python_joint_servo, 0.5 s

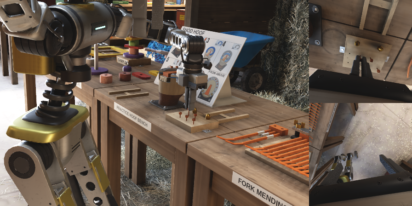R joints -5 126 27 94 -51 104 -161, 352 -381 383, 0 0 -100, 0 -100 0, 110. L joints 67 60 -77 125 -104 91 -70, 350 222 58, 0 1 -100, 72 -69 -1, 7. Torso joints 426. Base. Camera 519 -1034 452, -22 93 -29, 97 24 4
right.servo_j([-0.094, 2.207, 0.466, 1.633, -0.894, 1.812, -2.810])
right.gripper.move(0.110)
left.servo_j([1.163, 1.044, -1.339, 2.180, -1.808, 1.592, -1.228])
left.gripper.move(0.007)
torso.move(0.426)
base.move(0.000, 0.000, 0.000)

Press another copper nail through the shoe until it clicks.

left.servo_j([1.325, 1.156, -1.183, 2.229, -1.551, 1.766, -1.282])
left.gripper.move(0.000)
